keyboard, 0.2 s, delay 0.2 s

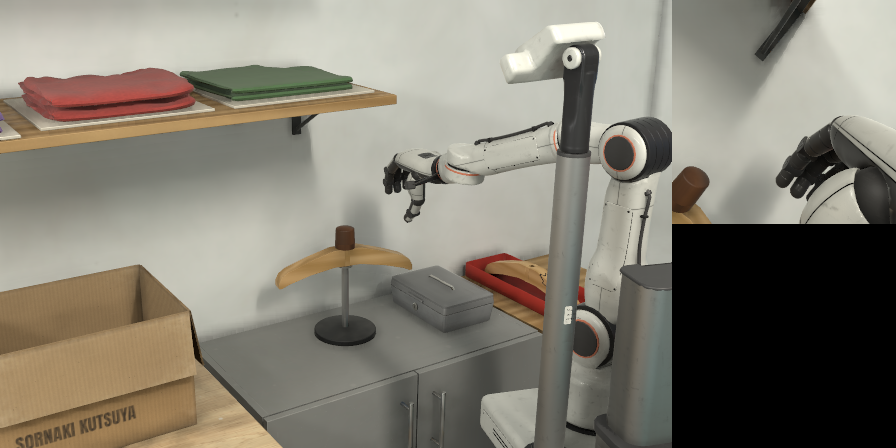R 152 613 1974, -19 85 49, -38 -53 76, 71, tips 21 20 177, 30 112 178, 5 112 178, -18 113 173, -39 116 155. Base. Camera 983, 0 32 95, 100 1 0

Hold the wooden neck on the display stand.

> d16 r5 s6 i2 j2 x1
